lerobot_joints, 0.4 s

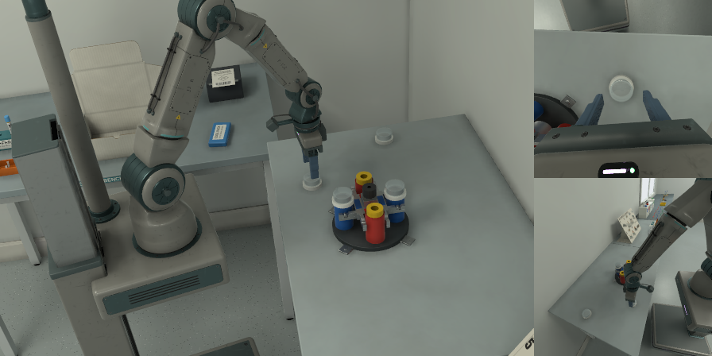R joints -18 26 -1 121 1 32 22, 463 125 910, 0 0 -100, 9 100 0, 66. Torso joints 535. Base. Camera 30 -1281 1976, 17 78 -60, 95 -30 -11
{"j1.pos": -18.5, "j2.pos": 26.3, "j3.pos": -1.3, "j4.pos": 121.3, "j5.pos": 0.9, "j6.pos": 32.1, "j7.pos": 21.8, "grip.pos": 60, "t1.pos": 534.9, "forward.pos": 0.0, "left.pos": 0.0, "turn_left.pos": 0.0}

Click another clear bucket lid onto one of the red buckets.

{"j1.pos": -18.3, "j2.pos": 27.5, "j3.pos": -1.3, "j4.pos": 121.5, "j5.pos": 0.9, "j6.pos": 30.8, "j7.pos": 21.6, "grip.pos": 60, "t1.pos": 534.9, "forward.pos": 0.0, "left.pos": 0.0, "turn_left.pos": 0.0}
